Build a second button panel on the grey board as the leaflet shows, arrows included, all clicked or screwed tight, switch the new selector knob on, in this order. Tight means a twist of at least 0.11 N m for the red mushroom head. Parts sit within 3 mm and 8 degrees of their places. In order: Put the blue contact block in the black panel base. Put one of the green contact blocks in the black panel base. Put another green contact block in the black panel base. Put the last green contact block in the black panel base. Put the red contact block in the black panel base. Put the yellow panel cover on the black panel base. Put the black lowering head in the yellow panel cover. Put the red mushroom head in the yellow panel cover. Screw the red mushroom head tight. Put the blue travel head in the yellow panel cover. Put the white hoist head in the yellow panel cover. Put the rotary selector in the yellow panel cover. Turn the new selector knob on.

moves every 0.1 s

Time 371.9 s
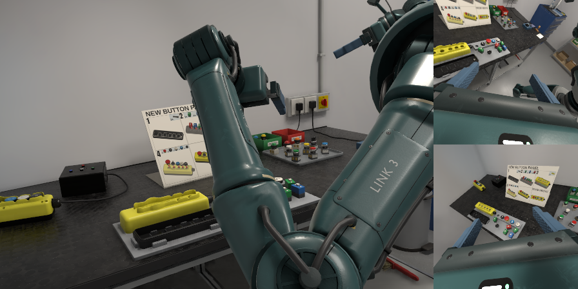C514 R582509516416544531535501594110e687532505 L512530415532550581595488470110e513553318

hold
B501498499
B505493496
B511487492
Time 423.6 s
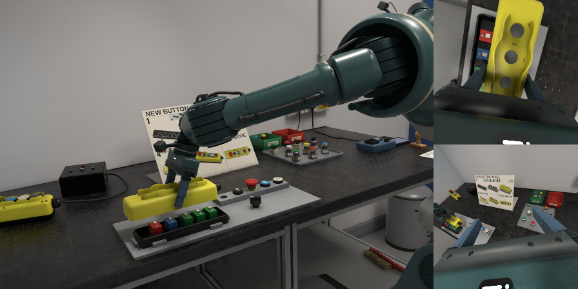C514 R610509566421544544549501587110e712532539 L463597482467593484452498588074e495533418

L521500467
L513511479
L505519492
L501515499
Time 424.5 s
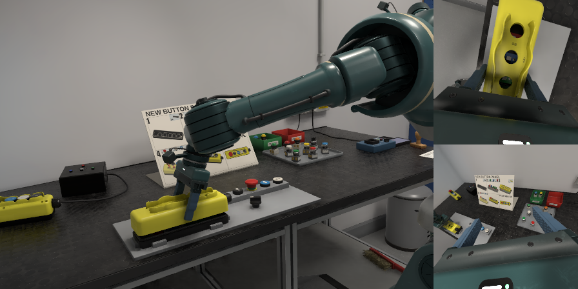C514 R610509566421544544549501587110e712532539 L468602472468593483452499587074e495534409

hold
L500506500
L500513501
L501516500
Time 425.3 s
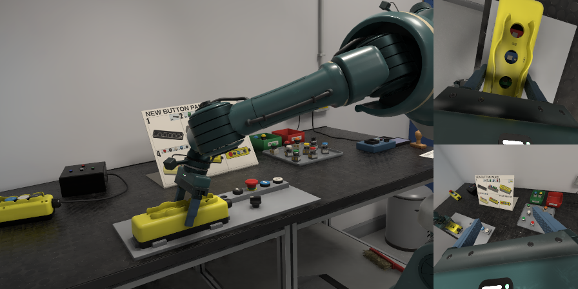C514 R611509566421543544549501587110e712532539 L468606473467593483451499587074e496536411

L501522499
L501516500e500501500
L500509500
L500501500
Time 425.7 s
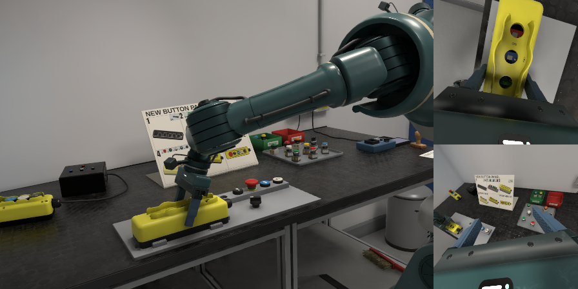C514 R610509566421544544549501587110e712532539 L468606473467593483451499587074e495535411

L500495500
L500494500
L500494500
hold
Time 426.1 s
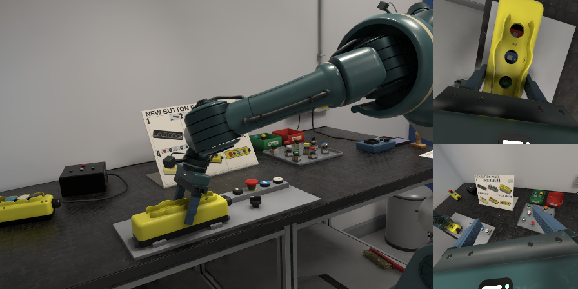C514 R610509566421544544549501587110e712532539 L468605473468593483452499587074e495534410

hold
hold
L501502500
L501505500500500500512
hold
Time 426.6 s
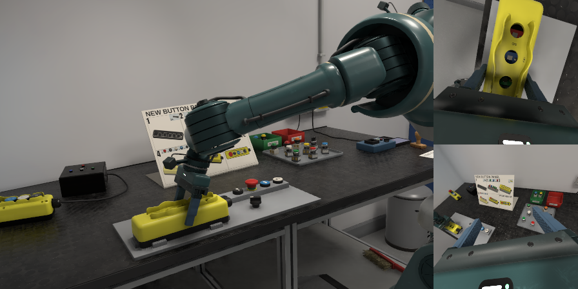C514 R610509566422544544549501587110e712532539 L468606473468593483452499587078e495535410

L500501500
hold
hold
hold
L500488500
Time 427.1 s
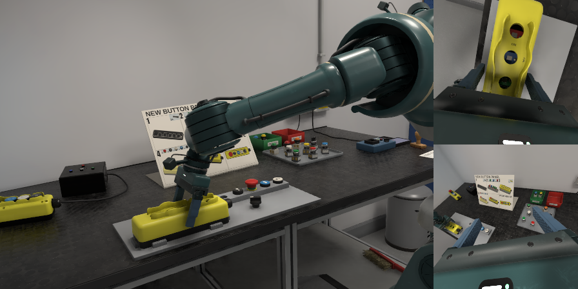C514 R610509566421544544549501587110e712532539 L468606473468593483452499587086e495535410

L500473500
L500458501
L502452504500500499461
L512460517502500497500
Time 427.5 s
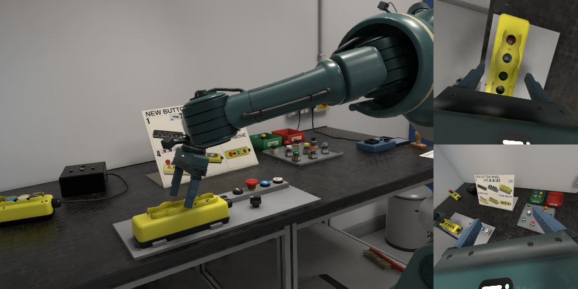C514 R610509566421544544549501587110e712532539 L469590473468593483452499587085e494530408

L523476530503500494500
L530495540504500493500
L533508544504500492500e501506534
L534515545505500491500e503508535
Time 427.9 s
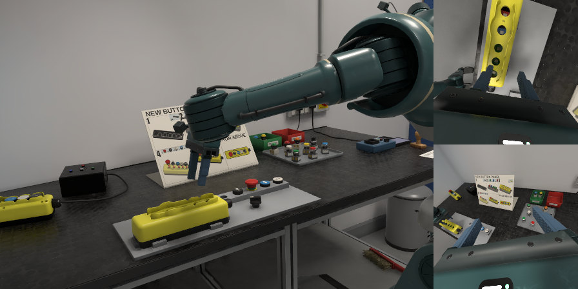C514 R610509566422544544549501587110e712532539 L481586488477597488452499588048e494530419

L534515545505500492500e506512535
L534515544505500492500
L535514545505500492500
L534514545505500492500
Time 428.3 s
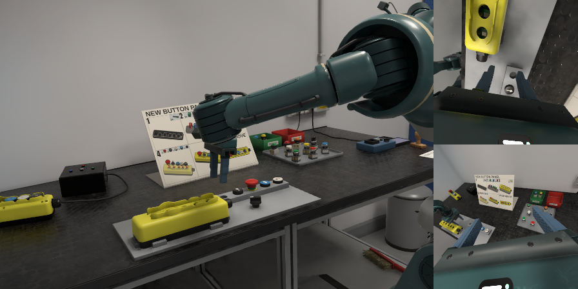C514 R610509566422544544549501587110e712532539 L495592507489599495451499587047e498536434

L533515543505500492500
L526516534504500493500
L518517523503500496500
L509512511502500498500
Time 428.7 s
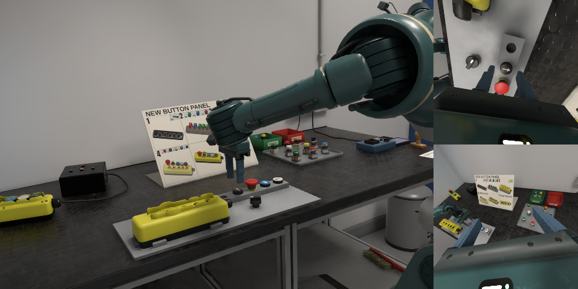C514 R610509566422544544549501587110e712532539 L507599521499600500452500587047e504540446

hold
hold
hold
hold
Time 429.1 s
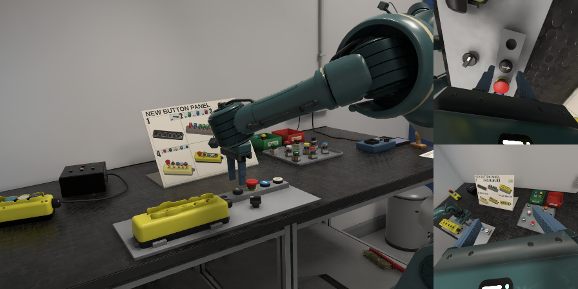C514 R610509566421544544549501587110e712532539 L508600522500600501452499587047e504541446

L500508500
L500516500
L500521500500501500500
L500519500
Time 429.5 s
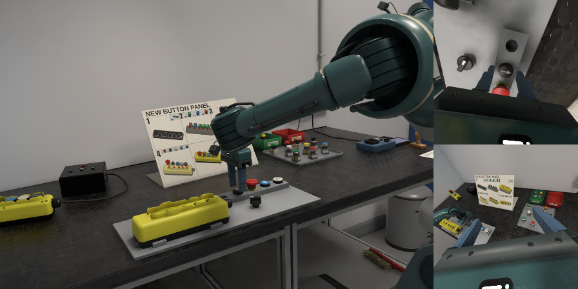C514 R610509566421544544549501587110e712532539 L508606522500600501452499588047e505543447

L500511500
L500504500
hold
L500500500500500500474
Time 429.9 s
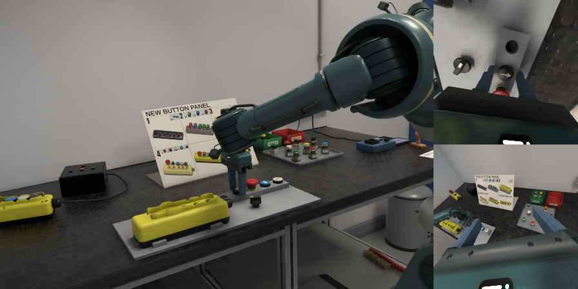C514 R610509566421544544549501587110e712532539 L508608522500600501452499588047e506544447

hold
hold
L500500500
hold
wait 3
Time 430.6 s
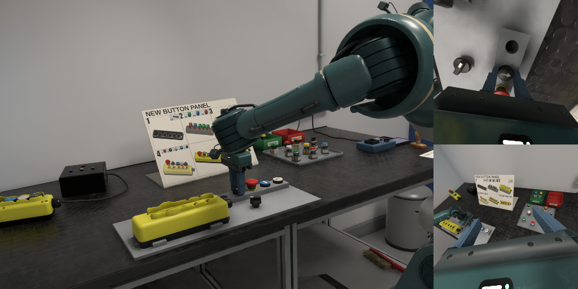C514 R610509566421544544549501587110e712532539 L508608522500600501452499588032e506544447

L500487500
L499474499500502500500
L496472493500508500500
L493479486500515500500
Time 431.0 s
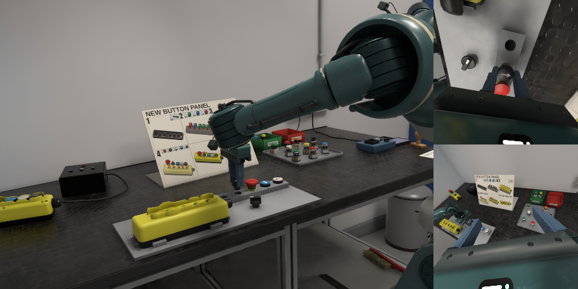C514 R610509566421544544549501587110e712532539 L507600521499600501457499590032e504541445

L491486483500518500500
L491489483500519500500
L492491483500519500500
L492492483500520500500
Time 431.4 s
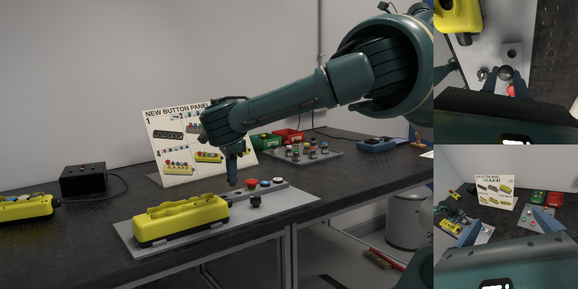C514 R610509566421544544549501587110e712532539 L503595514499600501483499598032e500538438

L491492483500519500500
L491492483499519500500
L491492483499519500500
L492492483500519500500
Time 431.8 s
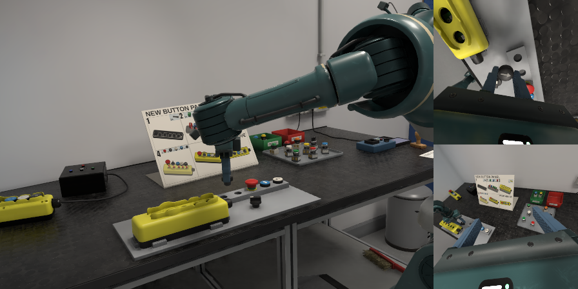C514 R610509566421544544549501587110e712532539 L499592506499600501511500599032e497535431

L492491483500519500500
L492491483500519500500
L491492483500519500500
L491492483500519500500
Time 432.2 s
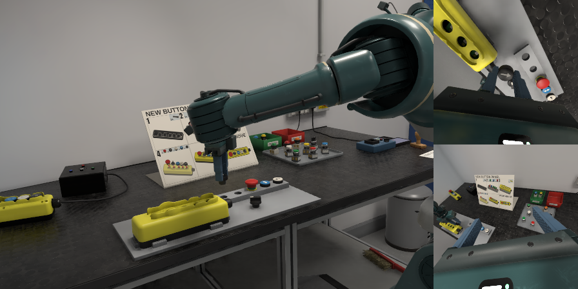C514 R610509566421544544549501587110e712532539 L496588499499600501539499592032e495532424

L491492484500519500500
L492492484499519500500
L492492483499519500500
L492491482500519500500
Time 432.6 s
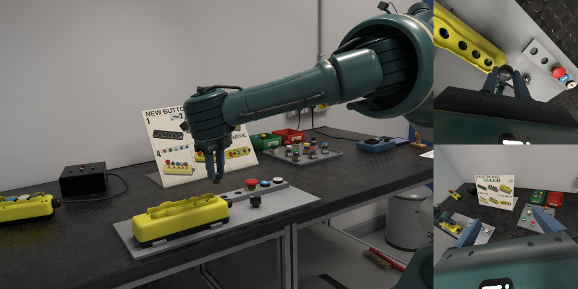C514 R610509566421544544549501587110e712532539 L492585492499600500563500578032e494530417

L491492483500519500500
L491494483500519500500
L492502483500519500500
L493511484500518500500
